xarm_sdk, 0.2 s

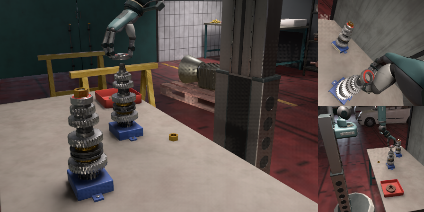R 517 0 1053, 0 0 -100, 100 -3 0, 42, tips 16 18 124, 22 75 125, 4 75 126. Base. Camera 983 873 1201, -54 -78 -31, -82 58 -2
arm.set_servo_cartesian([517.3, 0.3, 1053.3, 180.0, 0.0, 88.1])
arm.set_gripper_position(374)
arm.move_thumb(16.2, 17.8, 124.4)
arm.move_index(21.5, 75.2, 125.5)
arm.move_middle(4.4, 74.8, 125.5)
base.move(0.0, 0.0, 0.0)

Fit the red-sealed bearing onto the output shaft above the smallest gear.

arm.set_servo_cartesian([517.0, 1.3, 1052.2, 180.0, -0.2, 88.3])
arm.set_gripper_position(241)
arm.move_thumb(17.5, 36.8, 120.4)
arm.move_index(21.1, 63.4, 123.3)
arm.move_middle(3.9, 67.3, 124.1)
